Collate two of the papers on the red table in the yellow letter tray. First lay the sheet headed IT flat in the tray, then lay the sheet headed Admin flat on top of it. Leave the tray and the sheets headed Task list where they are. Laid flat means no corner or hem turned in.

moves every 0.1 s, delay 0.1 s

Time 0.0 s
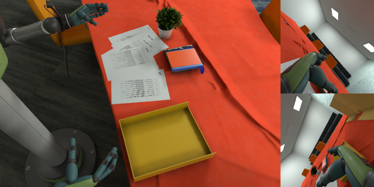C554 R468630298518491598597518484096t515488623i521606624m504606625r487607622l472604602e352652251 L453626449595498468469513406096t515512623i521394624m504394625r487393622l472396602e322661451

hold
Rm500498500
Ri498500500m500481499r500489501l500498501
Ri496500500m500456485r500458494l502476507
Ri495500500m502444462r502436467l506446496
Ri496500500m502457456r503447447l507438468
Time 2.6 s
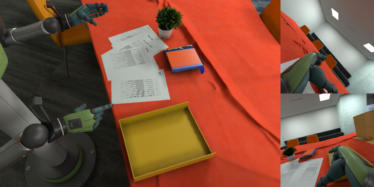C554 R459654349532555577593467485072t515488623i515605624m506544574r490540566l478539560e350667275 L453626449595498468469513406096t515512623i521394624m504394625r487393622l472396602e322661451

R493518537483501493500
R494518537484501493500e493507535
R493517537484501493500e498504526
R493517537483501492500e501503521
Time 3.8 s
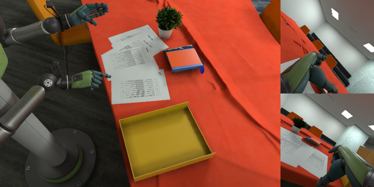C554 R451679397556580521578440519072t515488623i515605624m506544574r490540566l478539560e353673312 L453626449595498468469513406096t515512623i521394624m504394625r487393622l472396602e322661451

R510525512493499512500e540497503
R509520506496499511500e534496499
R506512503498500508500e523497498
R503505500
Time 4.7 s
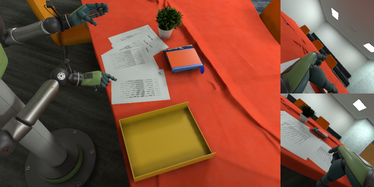C554 R455690402542590512586456525072t515488623i515605624m506544574r490540566l478539560e371671314 L453626449595498468469513406096t515512623i521394624m504394625r487393622l472396602e322661451

R507525505500500498500e514497496
R508529506500500498500e513497499
R507527504501500498500e506498503
R505524503e506498502
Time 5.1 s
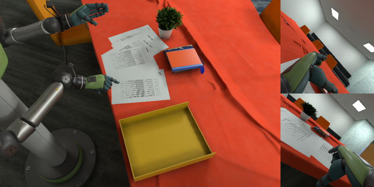C554 R458699404544589512585454525072t515488623i515605624m506544574r490540566l478539560e375671314 L453626449595498468469513406096t515512623i521394624m504394625r487393622l472396602e322661451

R503519502e509498499
R501515501e509498498
R494510498e502500496
R486505495e493502492
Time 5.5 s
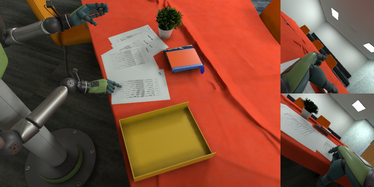C554 R459708405545588513585453525073t515488623i515607623m506544574r490540566l478539560e378670314 L453626449595498468469513406096t515512623i521394624m504394625r487393622l472396602e322661451

R482504493500500498500e488504491
R482505493501500496500i500494502
R484506494502501492500i500493503
R485508494503501488500i500492503
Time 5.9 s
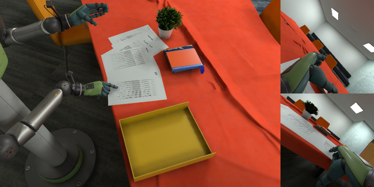C554 R453709402549586514583449524074t515488623i515610622m506544574r490540566l478539560e374671310 L453626449595498468469513406096t515512623i521394624m504394625r487393622l472396602e322661451

R486509495503500487500i500492503
R488510495503500487500i500492503
R489509496503501487500i500491503
R491507496503501489500i500490503
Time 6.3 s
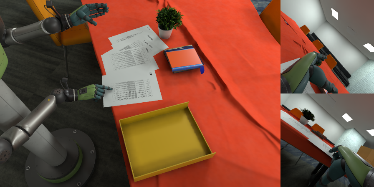C554 R448712401564575518572434521074t515488623i515609622m506544574r490540566l478539560e370672308 L453626449595498468469513406096t515512623i521394624m504394625r487393622l472396602e322661451

R494500498502500494500i500489504
R497491498
R499489499
R500494500i500499500
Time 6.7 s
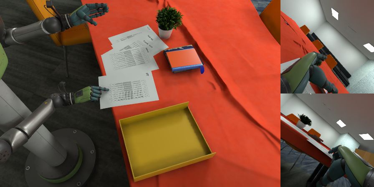C554 R446711400571567521564426519070t515488623i515601625m506544574r490540566l478539560e369672307 L453626449595498468469513406096t515512623i521394624m504394625r487393622l472396602e322661451

Ri500505498
Ri500507498
hold
Ri500503499
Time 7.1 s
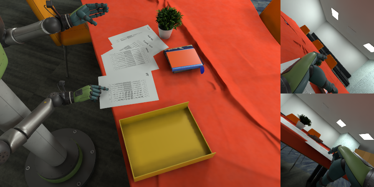C554 R446710400571567521564426519070t515488623i515603624m506544574r490540566l478539560e368672306 L453626449595498468469513406096t515512623i521394624m504394625r487393622l472396602e322661451

hold
R500499500501500499500t500504501i500496501
R501496500502499498500t500510501i500493501
R502494500503499498500t500512501i500489500
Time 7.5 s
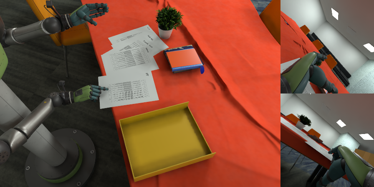C554 R446709400572567521564425518069t515488623i515602625m506544574r490540566l478539560e369672306 L453626449595498468469513406096t515512623i521394624m504394625r487393622l472396602e322661451

R503493501503499498500t500513500
R503494501503499497500t500512500
R503494501504499497500t500513500i500494499
R503493500504499497500t500514500i500489500
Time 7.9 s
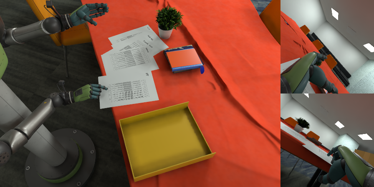C554 R447707400573564525562423516050t515502624i515590626m506544574r490540566l478539560e370672305 L453626449595498468469513406096t515512623i521394624m504394625r487393622l472396602e322661451

R502493501504499498500t500512500i500487500
R502494501503499498500t500510500i500488500
R502494501503500497500t500509500i500488500
R502495500503500498500t500508500i500489500
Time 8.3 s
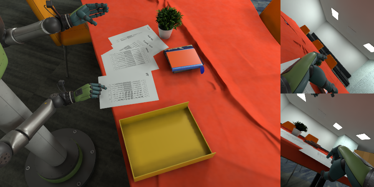C554 R448704401575559530558420512027t515518624i515577625m506544574r490540566l478539560e371672304 L453626449595498468469513406096t515512623i521394624m504394625r487393622l472396602e322661451

R501497501t500509500i500488500
Rt500509500i500490500
Rt500502499i500496499r500500499l501500499
Rt500499500i500499500
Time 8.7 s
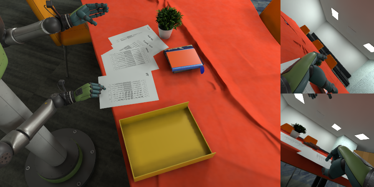C554 R448702401576557531557418510010t515529624i516564626m506543574r490540566l478539560e372671304 L453626449595498468469513406096t515512623i521394624m504394625r487393622l472396602e322661451

Rt500503500i500499500
Rt500504500i500496500
Rt500501500i500499500l500500501
Rt500501500
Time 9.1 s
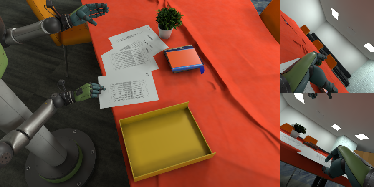C554 R449702401576557531557418510005t515532624i516560625m506544574r490540566l479539559e372671304 L453626449595498468469513406096t515512623i521394624m504394625r487393622l472396602e322661451

Rt500504499i500496499m500500499r500500499l500500499
Rt500504500i500496500m500500501r500500501l501500500
Rt500504500l501500500
Rt500503501i500498501m500500501r500500501l500500501
Rt500503500i501496500
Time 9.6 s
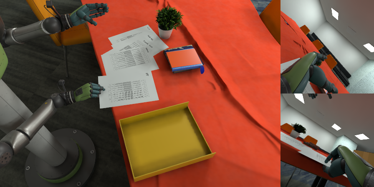C554 R449702401576557531557418510000t515535624i516557625m506543574r490540566l479539559e372671304 L453626449595498468469513406096t515512623i521394624m504394625r487393622l472396602e322661451

Rt500504500i501495500
Rt500505500i501495500
Ri500495499
Rt500505500i501494499
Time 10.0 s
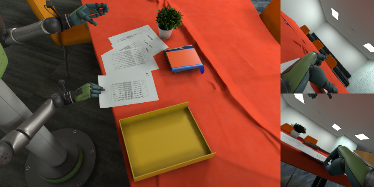C554 R448702401576557531557418510000t515539624i517553626m506544575r490540566l479539560e372671304 L453626449595498468469513406096t515512623i521394624m504394625r487393622l472396602e322661451

Rt500507499
Rt500507499i501494498
Rt500505498i500496499
Rt500510496i501491497m500500498r500500498l500500498
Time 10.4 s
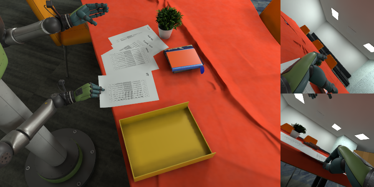C554 R448702401576557531557418510000t515539626i517552626m506544575r490540566l479539560e372671304 L453626449595498468469513406096t515512623i521394624m504394625r487393622l472396602e322661451

Rt501513495i502488496m500500497r500500497l501500497
Rm500500497
Ri502489496m500500497r500500497l501501497
R501497500m500500497r500500497
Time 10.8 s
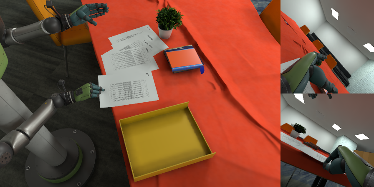C554 R449702401576557531557418510000t516539625i517551626m506544572r490540564l479539557e372671304 L453626449595498468469513406096t515512623i521394624m504394625r487393622l472396602e322661451

R503488500501500499500t500513496m500500497l501500498
R504479500502501499500t500514496i501489496m500500497r500500497l500500498
R506469501502501500500m500500497l500500498e503499496
R508463501502501500500i502489496m500500497r500501497l500500498
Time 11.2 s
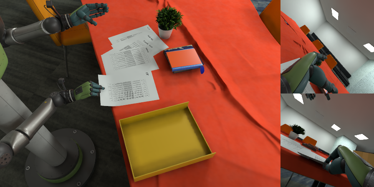C554 R450697401577556532556418509000t515538625i517551625m506544568r490540561l479540555e372671304 L453626449595498468469513406096t515512623i521394624m504394625r487393622l472396602e322661451

R511456501503502500500m500500497r500501497l500501498
R513452502503502500500m500500497l500501498
R516450501503502499500r500501498
R519450500m500501498r500501499l500501499e513497507
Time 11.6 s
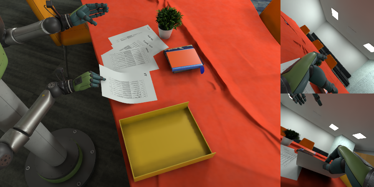C554 R454678402577555532557418504000t516539626i517551625m506544565r490541557l478541552e373671304 L453626449595498468469513406096t515512623i521394624m504394625r487393622l472396602e322661451

R522451501502501499500l500501499e517496508
R524452500502501499500r499502499e519495511
R525453500502501500500e521494512
R526453500502501499500e524492513
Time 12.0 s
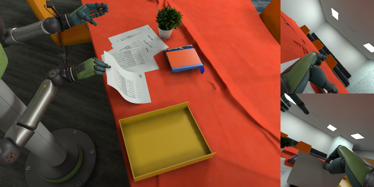C554 R463657402579553532556417501000t516539626i517551625m506545563r490542556l478542551e380670307 L453626449595498468469513406096t515512623i521394624m504394625r487393622l472396602e322661451

R526454500502501499500e525490513
R526453499502501499500e527489514
R526453499502501499500e532485512
R526455499e541478504
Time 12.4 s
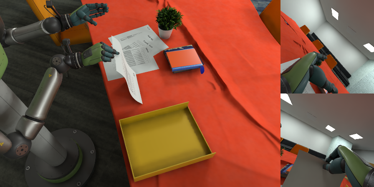C554 R475636402580551532555416497000t516539626i517551625m506545563r490543556l478542551e391666313 L453626449595498468469513406096t515512623i521394624m504394625r487393622l472396602e322661451

R530457494501500500500e541476500
R535462487502500500500e533478497
R537473479e525482489
R539481472501499499500e522484480
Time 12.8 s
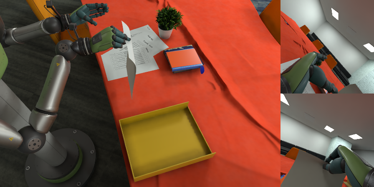C554 R488617399580550533555416495000t516539626i517551625m506545563r490543556l478542551e407656314 L453626449595498468469513406096t515512623i521394624m504394625r487393622l472396602e322661451

R541490467e517486473
R540497464500498499500
R540499463500498500500
R539500463501498500500
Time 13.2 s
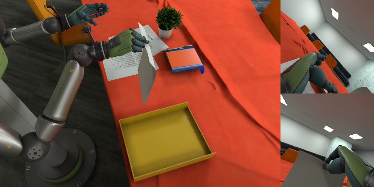C554 R505612386580550534554416496000t516539626i517551625m506545563r490543556l478542551e415650303 L453626449595498468469513406096t515512623i521394624m504394625r487393622l472396602e322661451

R539500463501498499500
R539501463500498499500
R539501463500498500500
R538500464500498500500
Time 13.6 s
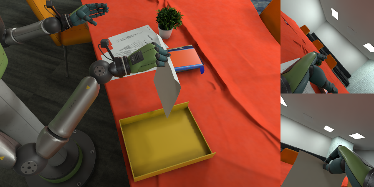C554 R523612370579550537554416497000t516539626i517551625m506545563r490543556l478542551e419644292 L453626449595498468469513406096t515512623i521394624m504394625r487393622l472396602e322661451

R538500464500498500500
R537501465500498500500
R534501468
R530500472501499500500
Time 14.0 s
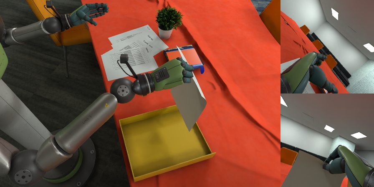C554 R540613354577550539555416499000t516539626i517551625m506545563r490543556l478542551e424635285 L453626449595498468469513406096t515512623i521394624m504394625r487393622l472396602e322661451

R524500478
R518500483500499500500
R509500491
hold
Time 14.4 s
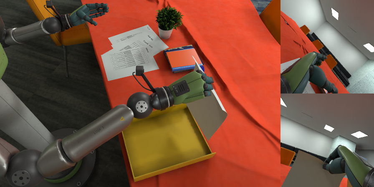C554 R551613344576550541555416500000t516539626i517551625m506545563r490543556l478542551e428628283 L453626449595498468469513406096t515512623i521394624m504394625r487393622l472396602e322661451

hold
hold
hold
R500500501
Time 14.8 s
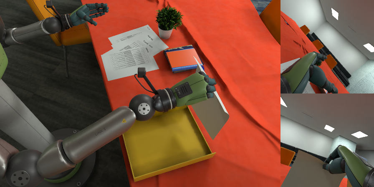C554 R551613343576550541555416500000t516539626i517551625m506545563r490543556l478542551e428628282 L453626449595498468469513406096t515512623i521394624m504394625r487393622l472396602e322661451

R500501501
hold
hold
hold
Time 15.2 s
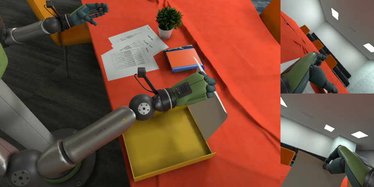C554 R551613343576550541555416500000t516539626i517551625m506545563r490543556l478542551e428628283 L453626449595498468469513406096t515512623i521394624m504394625r487393622l472396602e322661451

hold
hold
hold
hold
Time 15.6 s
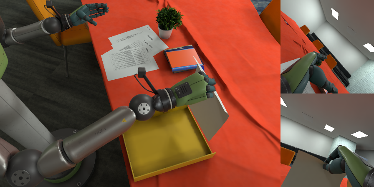C554 R551613343576550541555416500000t516539626i517551625m506545563r490543556l478542551e428628283 L453626449595498468469513406096t515512623i521394624m504394625r487393622l472396602e322661451

hold
hold
hold
hold
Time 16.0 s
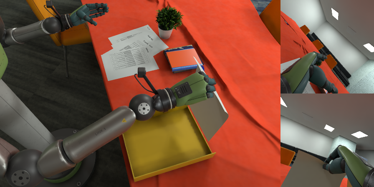C554 R551613343576550541555416500000t516539626i517551625m506545563r490543556l478542551e428628283 L453626449595498468469513406096t515512623i521394624m504394625r487393622l472396602e322661451

hold
hold
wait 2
R500501500499500500500
R499507498496501499500
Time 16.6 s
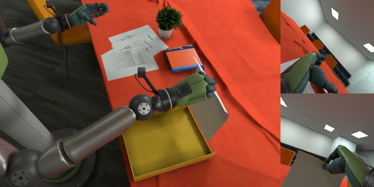C554 R551613343576550541555416500000t516539626i517551625m506545563r490543556l478542551e428628283 L453626449595498468469513406096t515512623i521394624m504394625r487393622l472396602e322661451

R497515496493502498500
R498528496
R498538497
R490539496499500501500
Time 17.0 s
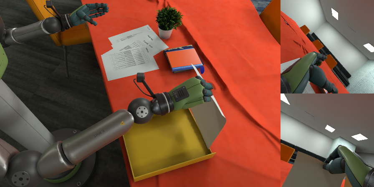C554 R551620342578551536553415505000t516539626i517551625m506545563r490543556l478542551e426632284 L453626449595498468469513406096t515512623i521394624m504394625r487393622l472396602e322661451

R478535493
R467526489500500502500
R459521487500500503500
R457519487500500503500e466517470
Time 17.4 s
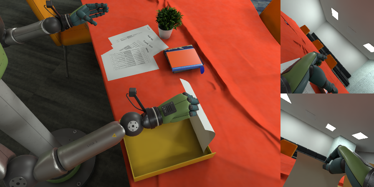C554 R542635339577553536555417505000t516539626i517551625m506545563r490543556l478542551e416643282 L453626449595498468469513406096t515512623i521394624m504394625r487393622l472396602e322661451

R458522488499500503500e465516474
R460525488499500503500e464515479
R462527488500500502500t500514496e464515484
R464531488500500503500e463515488
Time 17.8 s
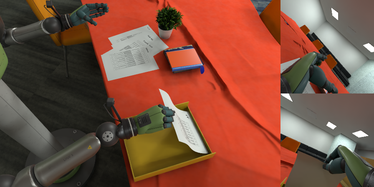C554 R523645333575556535558419506000t516539626i517551625m506545563r490543556l478542551e401651271 L453626449595498468469513406096t515512623i521394624m504394625r487393622l472396602e322661451

R466534489500500503500
R469536490500500503500
R473536492499500503500
R479537493499500503500
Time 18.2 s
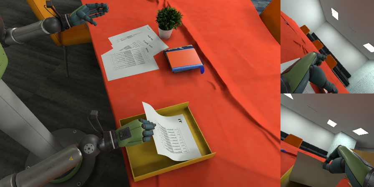C554 R508659329572559535562422505000t515539626i517551625m506545563r490543556l478542551e384658268 L453626449595498468469513406096t515512623i521394624m504394625r487393622l472396602e322661451

R485535495500500503500
R490532496500500503500
R494530497499500504500
R495528498499500504500
